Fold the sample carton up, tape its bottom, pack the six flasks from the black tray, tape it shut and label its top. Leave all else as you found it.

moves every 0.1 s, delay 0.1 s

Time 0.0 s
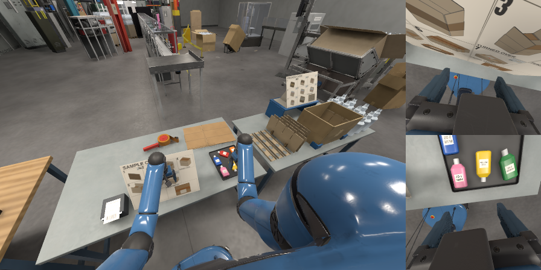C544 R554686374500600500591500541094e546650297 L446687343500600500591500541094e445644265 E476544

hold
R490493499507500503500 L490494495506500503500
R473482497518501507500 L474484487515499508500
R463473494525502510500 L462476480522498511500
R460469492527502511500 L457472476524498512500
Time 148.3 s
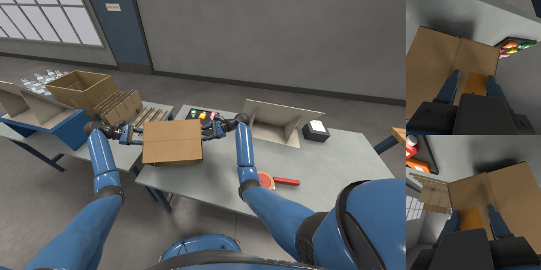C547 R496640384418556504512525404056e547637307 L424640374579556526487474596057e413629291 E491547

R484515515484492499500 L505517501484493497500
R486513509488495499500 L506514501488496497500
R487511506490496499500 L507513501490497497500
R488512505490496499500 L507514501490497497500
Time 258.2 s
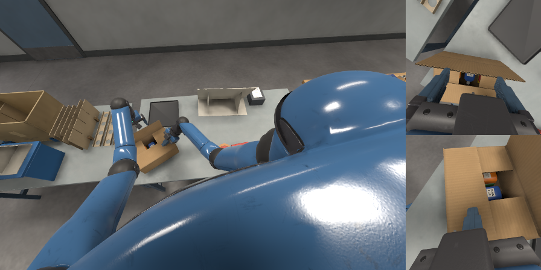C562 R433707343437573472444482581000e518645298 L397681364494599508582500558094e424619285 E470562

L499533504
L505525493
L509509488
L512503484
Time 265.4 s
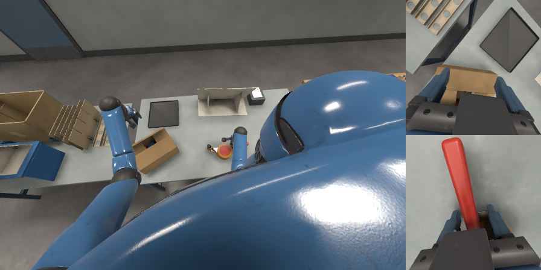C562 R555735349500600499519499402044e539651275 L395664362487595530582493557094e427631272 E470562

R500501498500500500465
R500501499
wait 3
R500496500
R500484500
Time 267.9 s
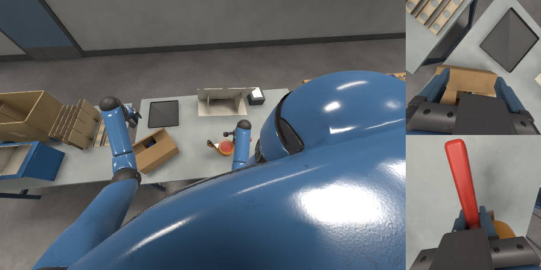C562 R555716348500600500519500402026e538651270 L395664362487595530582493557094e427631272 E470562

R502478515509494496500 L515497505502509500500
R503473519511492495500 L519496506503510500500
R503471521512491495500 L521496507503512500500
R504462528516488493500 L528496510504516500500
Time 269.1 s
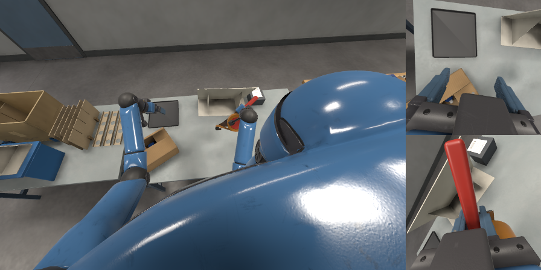C562 R560661389511560579578544455026e538651269 L435658376520587545597488480094e436631275 E470562

R502442537524483488500 L539493512506522499500
R501443535523483489500 L539493511506522499500
R501444534523484489500 L539494510505523499500
R501447532522485489500 L539493511505523499500
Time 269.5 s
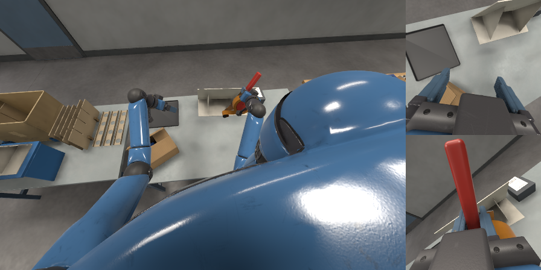C562 R561636405497527596592538493026e541651280 L453656381537583543584490447094e439626280 E470562

R501450529521485490500 L539493511506522499500
R500451528521485490500 L539493510506522499500
R500451527520485490500 L539493510506522499500
R500450527520485490500 L538493510506522499500
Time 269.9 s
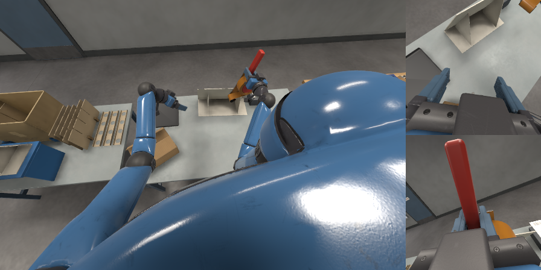C562 R561615419476497597595519524026e548647296 L470653386551579534561495421094e443618288 E470562

R500452526520486490500 L535494508505521500500
R500468516513491494500 L522495505503513500500
hold
R499497498501499500500
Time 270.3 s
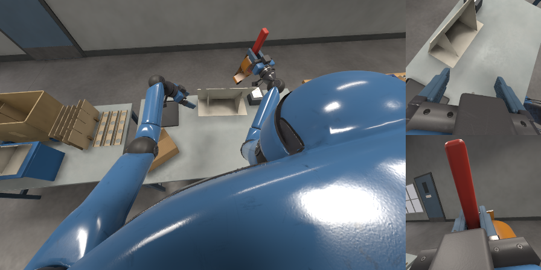C562 R560599427460479589591501542026e554642307 L482651389559577525539500408094e446609294 E470562

hold
R499497498501500499500
hold
hold
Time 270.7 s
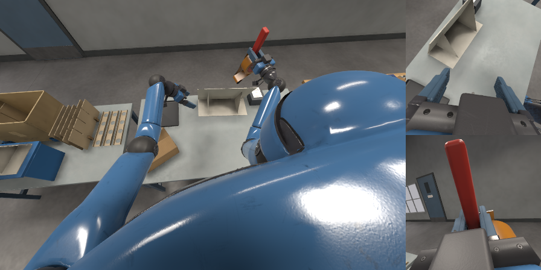C562 R561598428459479589591500542026e555642308 L482651390559577525540500408094e447609295 E470562

hold
hold
hold
hold
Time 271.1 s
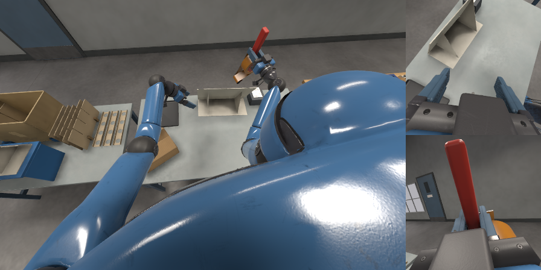C562 R561599427459479589591501542026e555642308 L482651389559577525540500408094e446609294 E470562

L500499498
hold
hold
hold
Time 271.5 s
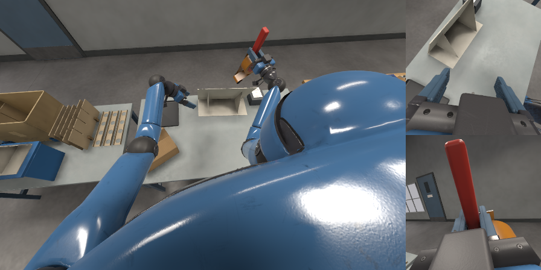C562 R561599427459479589591501542026e555642308 L482651389559577525540500408094e447610295 E470562

B500502501
B499508503
B497518507
B494529512
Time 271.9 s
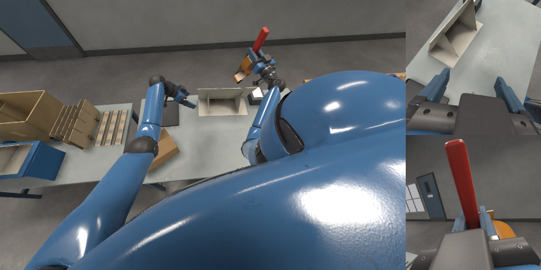C562 R560599427459479589591501542026e552642306 L482651389559577525540500408094e444609292 E470562

B493538517
B491545520
R494495495501500499500 B490550522
B489555524
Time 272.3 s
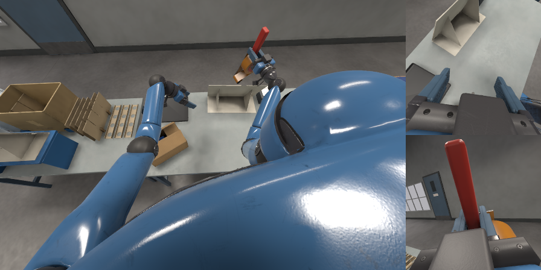C562 R561599427459479589591500542026e552642306 L482651389559577525540500408094e444609292 E470562

R501498499 B489558525
B488559525
B488557525
B489555524
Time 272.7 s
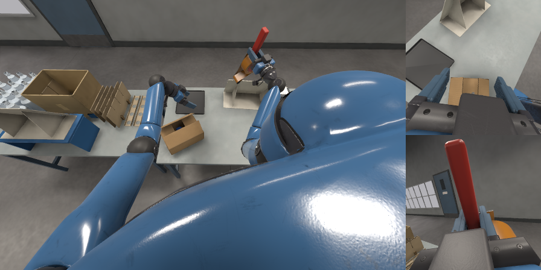C562 R561599427459479589591500542026e552642306 L482651389559577525540500408094e443609291 E470562

B490551523
B491545520
B493537516
B495529513
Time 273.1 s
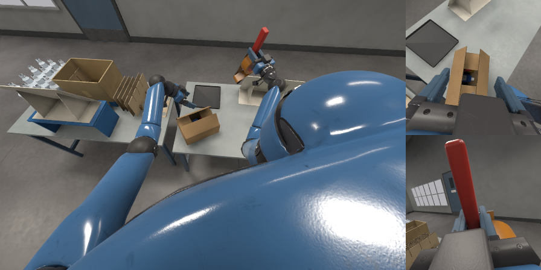C562 R561598428459479589591500542026e554642308 L483651390559577525540500408094e446610294 E470562

B497519509
B498509504
hold
hold
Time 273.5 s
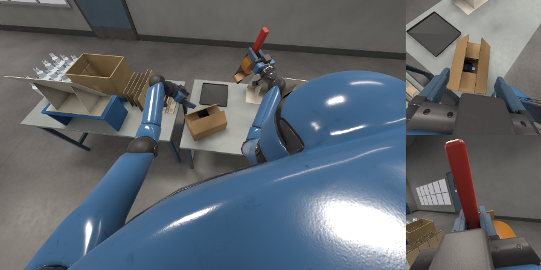C562 R561598428459479589591500542026e556642309 L483651390559577525540500408094e448610295 E470562

hold
hold
hold
hold
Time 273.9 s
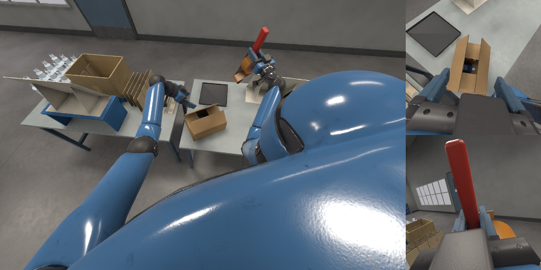C562 R561599427459479589591500542026e554642308 L482651389559577525540500408094e446609294 E470562

R499500498 L499501499
R501506500e500507500 L501507500e500507500
R502513500e500515501 L502513500e500516500
R501519500e500520501 L501519499e500521500
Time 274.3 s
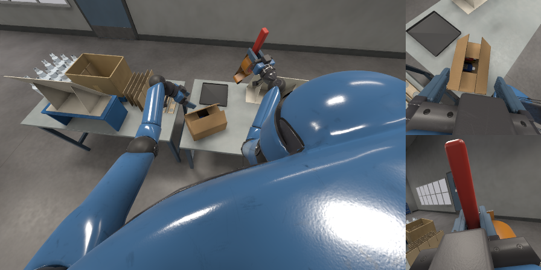C562 R561599428459479589591500542026e555643308 L482651390559577525540500408094e447611295 E470562

R499523500e500521499 L499523499e500521500
R498524499e499521499 L499525499e500520500
R499520498e500520499 L499522499e500520500
R500517498e500520500 L500519499e500520500
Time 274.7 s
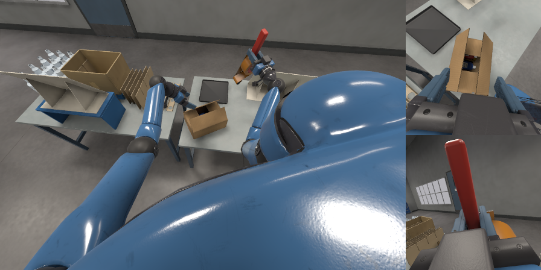C562 R561601427459479589591500542026e554643307 L482653389559577525540500408094e447611294 E470562

R500517499e500520501 L500519499e500520500
R500518499e500520501 L500519499e500520500
R500518500e500520500 L500519500e500520500
R499518499e500520501 L500519500e500520500
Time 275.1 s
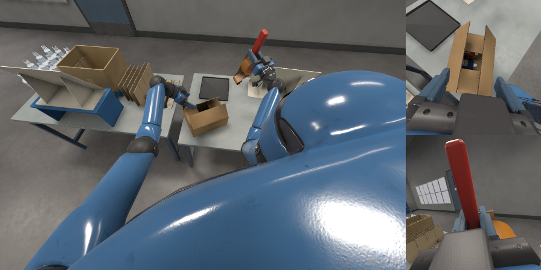C562 R561601427459479589591500542026e554643307 L482653389559577525540500408094e446611294 E470562

R499518499e500520500 L500519499e500520500
R499517499e500519501 L499518499e500520500
R500517499e500520501 L499518499e500520500
R500518499e500520500 L500519499e500521500
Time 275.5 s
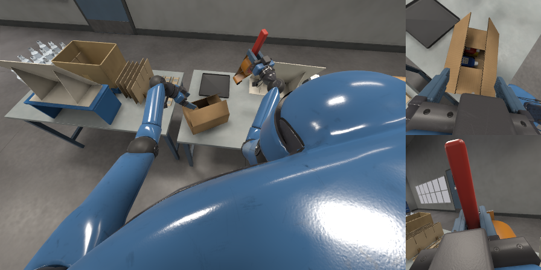C562 R561600428459479589591500542026e555644307 L482653389559577525540500408094e446611294 E470562

R500517499e500520501 L500517499e500520500
R500512499e501518502 L500513499e500519500
R500504499e501511502 Le500511500
L500501499
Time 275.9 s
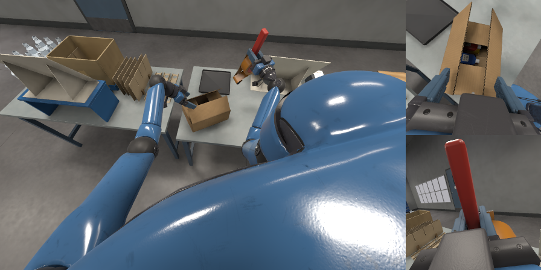C562 R561599427459479589591500542026e555642308 L482651389559577525540500408094e446610294 E470562

hold
hold
hold
R500528501494500502500 L500500500
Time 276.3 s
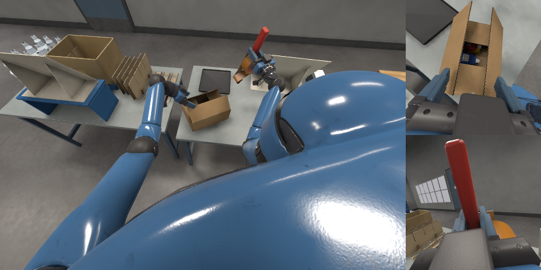C562 R561599427459479589591500542026e555642308 L482651389559577525540500408094e446610295 E470562

R501556503488500505500 L500500501
R501565503487500507500
R501564503487500506500
R501565503486500505500
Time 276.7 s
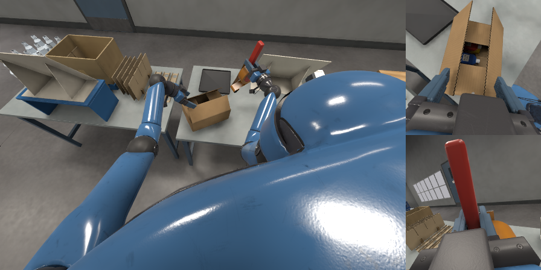C562 R561622429460491591590514541026e553644303 L482651390559577525540500408094e447609295 E470562

R501560502487500505500
R500536500492500503500
R500511500497500501500
hold
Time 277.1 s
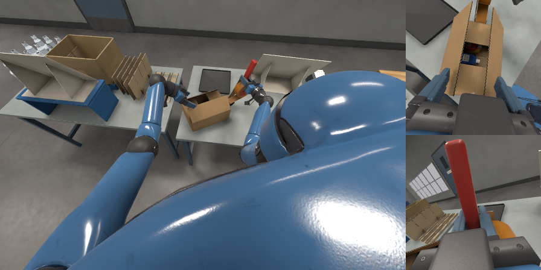C562 R561643430460502592589526538026e552644303 L482651390559577525540500408094e446609295 E470562

hold
hold
R500498499
R500498499
R500497499
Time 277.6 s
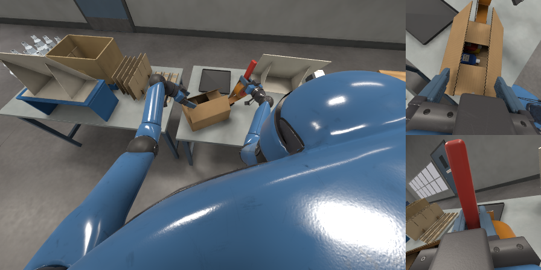C562 R561643430460502592589526538026e552644303 L482651390559577525540500408094e447609295 E470562

hold
R500498499
hold
hold
R500498501501500501500 L501512499500499500500
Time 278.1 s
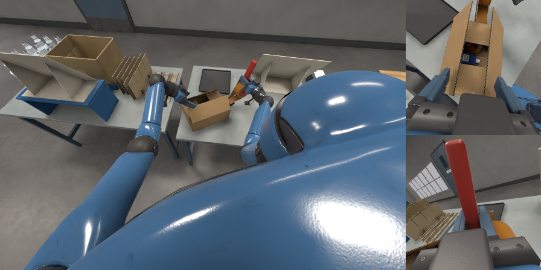C562 R562642430460502592589526538026e552644303 L482651390559577525540500408094e447609295 E470562

R500498502 L502524499
R500498501501500500500 L501529499
L500529499
L500531498
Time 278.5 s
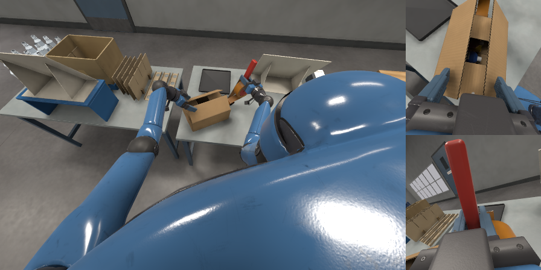C562 R562642431460501592589526538026e553644304 L483662390559577526540500409094e447609295 E470562

R498499499 L500530498
R490500496 L499521498
R482501492 L499512498
R478500491
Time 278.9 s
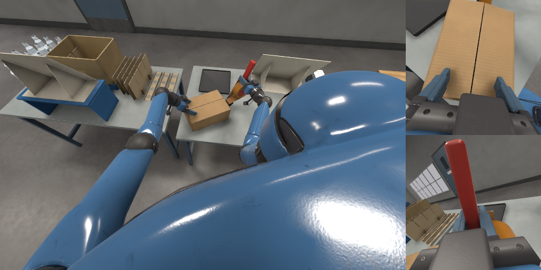C562 R557642429460501592589526538026e550646301 L483669390559576526540500409093e446606297 E470562

R479500492
R487500495
R494499498500499501500
R496491500500499502500
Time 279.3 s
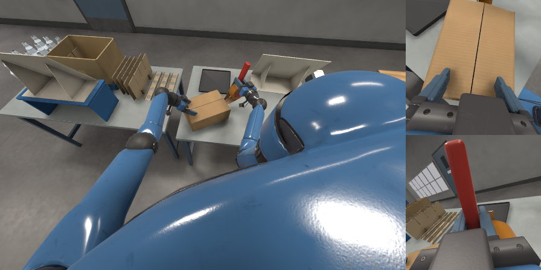C562 R552642426460501592589523539026e548647298 L483669390559576526540500409093e446606297 E470562

R496484500500500501500
R495480499500500499500
R495479499500499498500
R494480499501500497500
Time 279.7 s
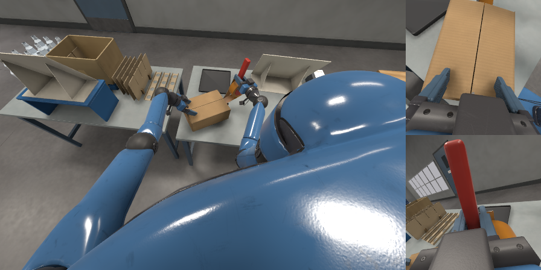C562 R551635426460501592590520539026e548647298 L483669390559576526540500408093e447606297 E470562

R493480498503500495500
R492482497504500494500
R490483496504500492500
R486487495504500491500
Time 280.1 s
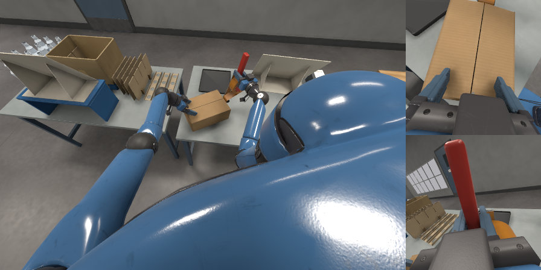C562 R547627424460501592591509540026e547647297 L483669390559576526540500408093e447606297 E470562

R484490494504499492500
R483491494504499492500
R483491494504500491500
R483495493504500491500
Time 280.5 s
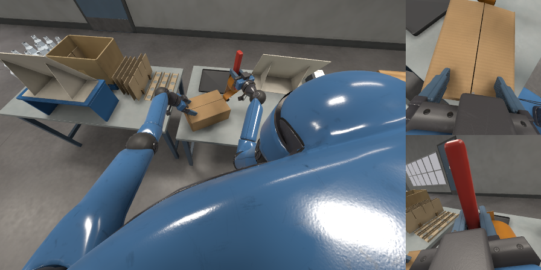C562 R540623421460501592591495540026e544648295 L483669390559576526540500408093e447606297 E470562

R482499492504500492500
R481500493503500493500
R481501493503500493500
R481502493503499494500
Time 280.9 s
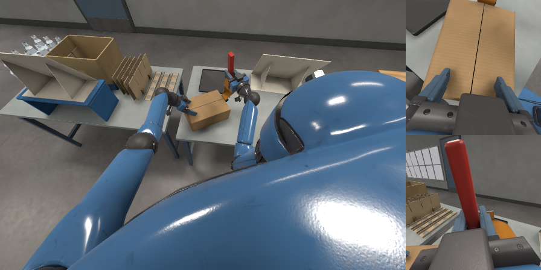C562 R532622418460500592590481539026e542649290 L483669390559576526540500409093e447606297 E470562

R481504492502499495500
R480505492501499498500
R479505492499499500500
R478504492499500501500
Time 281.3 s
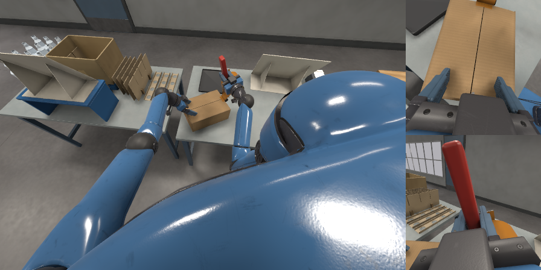C562 R525623414460500592588470538028e540650286 L483669390559576526540500409094e447606297 E470562

R478503492499500501500
R479504492499499501500
R482504492499499499500 L499501499
R486504494499500499500 L497485498500499499500
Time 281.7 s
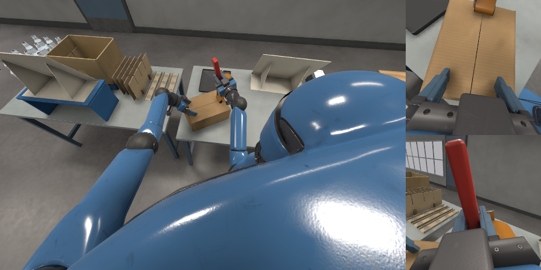C562 R516623411460500592587469538026e539651282 L483670390559576526540500409094e447606297 E470562

R488504496500500498500 L494467497501498498500
R489504495500499498500 L490457495502495497500
R489504495500499499500 L486455490502493496500
R489504495500500498500 L480455486503490495500
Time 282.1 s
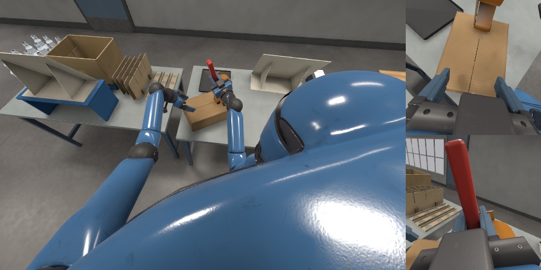C562 R511623409460500592586465538026e538651280 L479653387560573532547501412094e445618289 E470562

R488505495500500498500 L474457482505487494500
R488504495500500498500 L471459479506486493500
R488505494500500498500 L469460477506486493500
R488504495500500498500 L469461477506485493500
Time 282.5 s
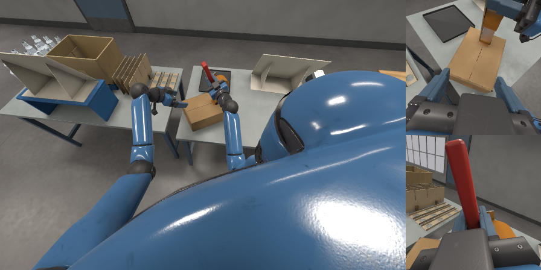C562 R506624406460500592584460536026e538651278 L466635378557564551564503424094e440630276 E470562

R488504495500500498500 L469462478506485493500
R484506493501500496500 L468462478506485492500
R473511489503499490500 L468461478506485492500
R465515485505499486500 L473469481505488494500
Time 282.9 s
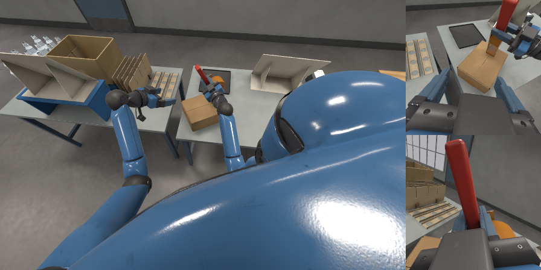C562 R498625403460500592579450534026e538651275 L452618368550553569581501441094e435636267 E470562

R462517483506500485500 L486484490503494497500
R462517484505500485500
R462517484505499486500
R462516484505499487500
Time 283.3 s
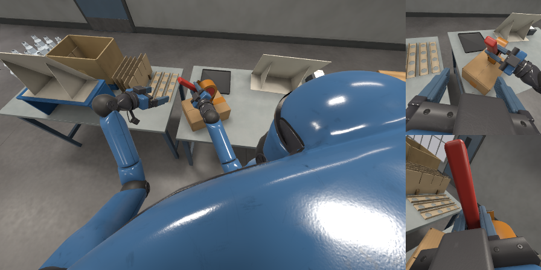C562 R481632395460500592563428527026e539651272 L449614366548550572584500445094e435637265 E470562

R462514483504500489500
R461512482503500492500
R461511482503499493500
R461512483503499493500
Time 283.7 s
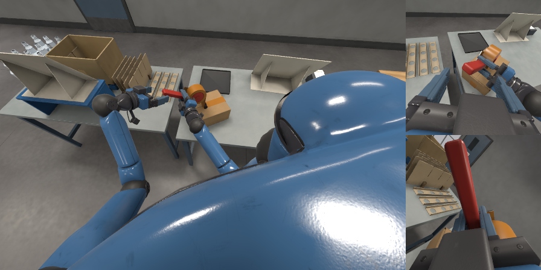C562 R464637388460500592550416522026e538651273 L449614366548550572584500445094e435637265 E470562

R462512484502500493500
R462511484502500493500
R462512483502499493500
R462511483503499494500
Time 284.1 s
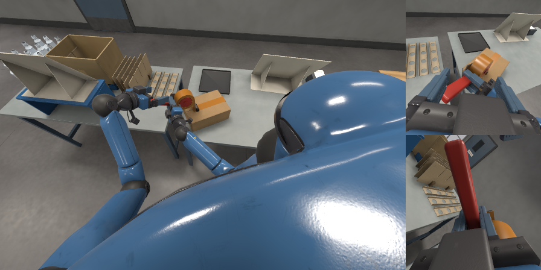C562 R447642380461500592539409517026e533651277 L449614366548550572584500445094e435637265 E470562

R462511483503499493500
R469509486502499495500
R485504493
R497501499499500500500
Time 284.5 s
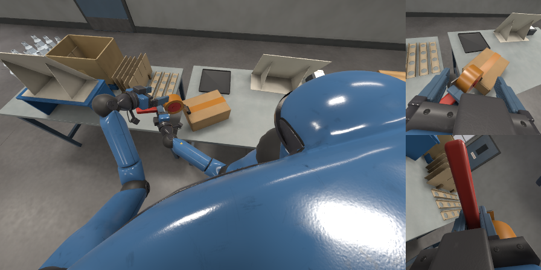C562 R435646375460500592531406513026e527650280 L449614366548550572584500445094e435637265 E470562

hold
R501499500
hold
R497502498500500499500
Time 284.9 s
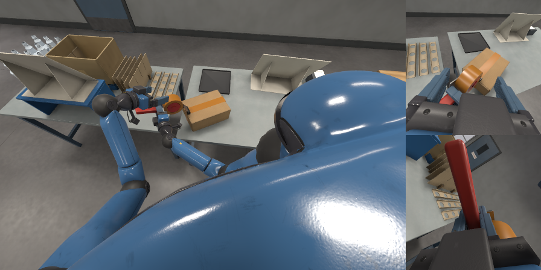C562 R435646375460500592531406514026e527650280 L449614366548550572584500445094e434637265 E470562

R491506496502500496500
R487509494503500493500 L508504505499499501500
R486511494504500492500 L525513514497499502500
R487511494504500492500 L540519521495500503500
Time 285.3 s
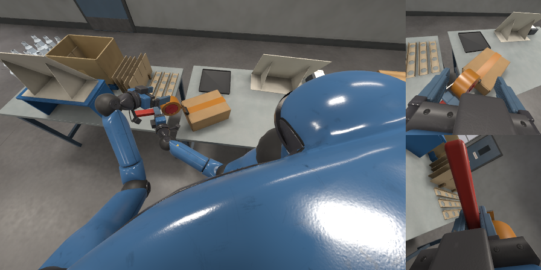C562 R430650373460500592522403510026e524649281 L454617369546552572584500446094e437637266 E470562

R489513495503500492500 L544522523495500503500
R491514496503500492500 L544522522495500503500
R491515495504499492500 L543521522495500503500
R492512496503499493500 L542521522496500503500
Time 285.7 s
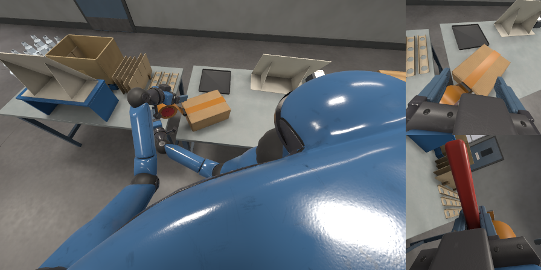C562 R425657371460500592511401505026e520649281 L473626379544560567584499446094e446634272 E470562

R496506498 L542523522496500504500
R499500499501500498500 L540526521495500504500
L537531520494500504500
L532537519494500504500
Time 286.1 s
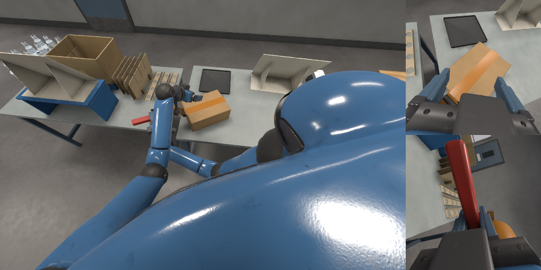C562 R424659370460500592508400504026e519648282 L490639389540567562584500445094e455627279 E470562

L526542517495500504500
L521546515494500504500
L519547513494500504500
L514542510495499503500
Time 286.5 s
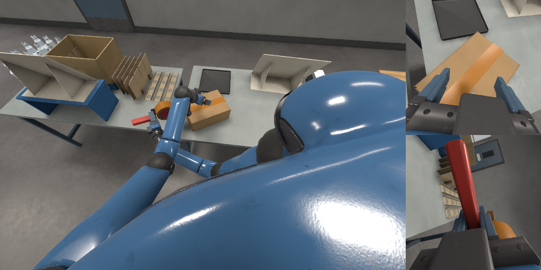C562 R425659370460500592508400504026e519648282 L501659396536575555584500445094e461619286 E470562

L507529504
L501518500
L499515499
R501502500501500498500 L499512499
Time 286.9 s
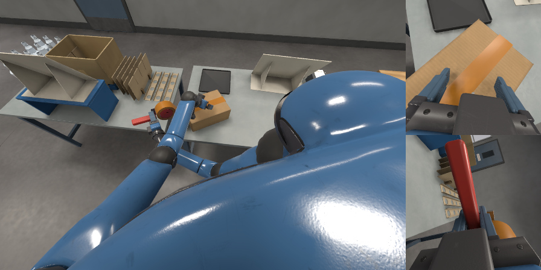C562 R424658370460500592508400504026e519648282 L503669397535577554584500446094e463615288 E470562

R504509501501501497500
R506514502501501497500
R505517502501500498500
R503518502501500498500 L499504499
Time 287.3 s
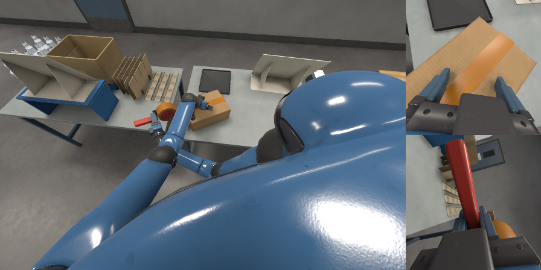C562 R426664371460500592506400503026e520648282 L503670398535576554584500446094e463615289 E470562

R503518502
R503517501
R503518501
R499514500
